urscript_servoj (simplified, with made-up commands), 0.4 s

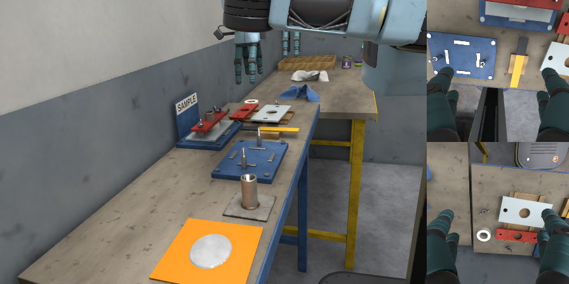R joints 24 132 -22 127 -54 74 105, 318 -393 223, 0 0 -100, 0 100 0, 112, tips 19 -66 131, 19 66 131, -19 66 131, -19 -66 131. L joints 100 8 -84 90 -80 97 -7, 409 -51 210, 0 0 -100, 0 -100 0, 112, tips 19 66 131, 19 -66 131, -19 -66 131, -19 66 131. Torso joints 692. Base. Camera 236 839 378, 30 -88 -37, -95 -28 -10
right: servoj([0.4180, 2.3082, -0.3818, 2.2207, -0.9436, 1.2956, 1.8330])
right: rq_move(0)
right: set_thumb([0.019, -0.066, 0.131])
right: set_index([0.019, 0.066, 0.131])
right: set_middle([-0.019, 0.066, 0.131])
right: set_ring([-0.019, -0.066, 0.131])
left: servoj([1.7415, 0.1382, -1.4713, 1.5624, -1.4017, 1.6940, -0.1274])
left: rq_move(0)
left: set_thumb([0.019, 0.066, 0.131])
left: set_index([0.019, -0.066, 0.131])
left: set_middle([-0.019, -0.066, 0.131])
left: set_ring([-0.019, 0.066, 0.131])
set_torso([0.692])
set_base([0.000, 0.000, 0.0000])

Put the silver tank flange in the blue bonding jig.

right: servoj([0.4195, 2.3097, -0.3808, 2.2231, -0.9427, 1.2955, 1.8350])
left: servoj([1.7492, 0.3644, -1.4306, 1.7784, -1.3626, 1.7342, -0.1472])
left: rq_move(68)
left: set_thumb([0.019, 0.046, 0.132])
left: set_index([0.019, -0.047, 0.132])
left: set_middle([-0.019, -0.047, 0.132])
left: set_ring([-0.019, 0.047, 0.132])
